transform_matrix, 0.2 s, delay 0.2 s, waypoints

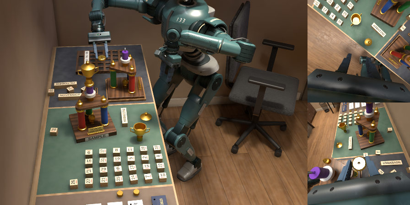R 489 -107 232, 29 64 -71, 91 -41 0, 40. L 392 268 273, 14 -1 -99, -11 -99 0, 44. Base. Camera 1368 1315 1202, -52 -60 -60, -77 63 4
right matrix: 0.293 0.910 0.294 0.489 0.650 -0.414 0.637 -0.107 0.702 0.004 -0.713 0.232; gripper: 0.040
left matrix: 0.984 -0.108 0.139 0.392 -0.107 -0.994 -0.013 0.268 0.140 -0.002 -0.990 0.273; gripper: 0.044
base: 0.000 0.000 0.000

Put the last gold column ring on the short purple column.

right matrix: 0.181 0.968 0.174 0.442 0.686 -0.251 0.683 -0.106 0.705 -0.004 -0.709 0.264; gripper: 0.031
left matrix: 0.984 -0.111 0.140 0.392 -0.111 -0.994 -0.009 0.268 0.141 -0.006 -0.990 0.274
